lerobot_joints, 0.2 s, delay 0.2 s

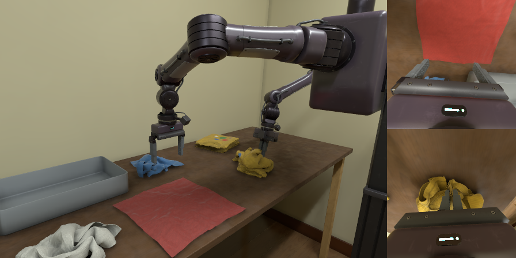R joints 74 44 -108 100 -51 -7 51, 420 -128 849, 0 26 -97, -100 0 0, 7. L joints 96 63 -115 87 -70 4 114, 484 406 951, 0 0 -100, 0 100 0, 110. Torso joints 821. Base. Camera -202 935 1271, 70 -67 -25, -69 -73 2
{"right_j1.pos": 74.2, "right_j2.pos": 44.5, "right_j3.pos": -108.1, "right_j4.pos": 100.3, "right_j5.pos": -50.7, "right_j6.pos": -7.0, "right_j7.pos": 51.4, "right_grip.pos": 6, "left_j1.pos": 96.5, "left_j2.pos": 63.3, "left_j3.pos": -115.4, "left_j4.pos": 87.1, "left_j5.pos": -70.4, "left_j6.pos": 3.9, "left_j7.pos": 113.9, "left_grip.pos": 100, "t1.pos": 821.0, "forward.pos": 0.0, "left.pos": 0.0, "turn_left.pos": 0.0}

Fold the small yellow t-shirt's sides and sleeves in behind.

{"right_j1.pos": 76.9, "right_j2.pos": 50.9, "right_j3.pos": -103.9, "right_j4.pos": 108.7, "right_j5.pos": -52.6, "right_j6.pos": -5.2, "right_j7.pos": 55.4, "right_grip.pos": 4, "left_j1.pos": 98.3, "left_j2.pos": 70.5, "left_j3.pos": -114.7, "left_j4.pos": 94.8, "left_j5.pos": -67.0, "left_j6.pos": 0.9, "left_j7.pos": 106.3, "left_grip.pos": 100, "t1.pos": 821.1, "forward.pos": -0.1, "left.pos": 0.0, "turn_left.pos": 0.0}
